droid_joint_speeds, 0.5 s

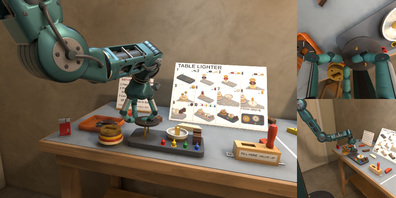R joints 14 18 80 36 -74 126, 526 -37 68, 0 7 -100, -78 -63 -4, 25, tips 0 -20 135, 20 11 135, -17 10 135. Torso joints 833. Base. Camera -19 -307 300, 90 37 -24, 39 -92 4

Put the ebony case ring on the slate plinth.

[0.00, 0.03, -0.35, 0.07, 0.26, -0.21, 0.93, 0.000, -0.002, 0.000, 0.000, 0.000, 0.000, 0.000, 0.000, 0.002, 0.000, 0.000, 0.000, 0.000]
